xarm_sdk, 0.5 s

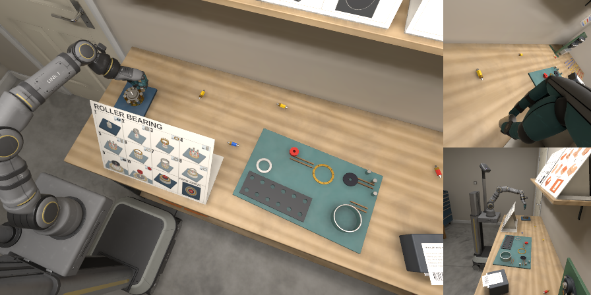R 553 -116 1079, 0 0 -100, 33 -95 0, 3, tips 13 29 105, 13 51 105, 6 37 55. Base. Camera 161 -607 1871, 32 18 -93, 36 -93 -5
arm.set_servo_cartesian([552.5, -115.6, 1079.0, 179.9, -0.2, 19.0])
arm.set_gripper_position(27)
arm.move_thumb(12.9, 28.8, 104.7)
arm.move_index(13.1, 50.8, 105.4)
arm.move_middle(5.5, 37.0, 54.6)
base.move(0.0, 0.0, 0.0)

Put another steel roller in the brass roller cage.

arm.set_servo_cartesian([552.6, -116.1, 1079.0, 180.0, -0.2, 19.0])
arm.set_gripper_position(0)
arm.move_thumb(13.7, 35.9, 102.8)
arm.move_index(14.2, 44.2, 102.9)
arm.move_middle(5.5, 36.9, 54.5)
base.move(0.7, 81.1, 0.1)
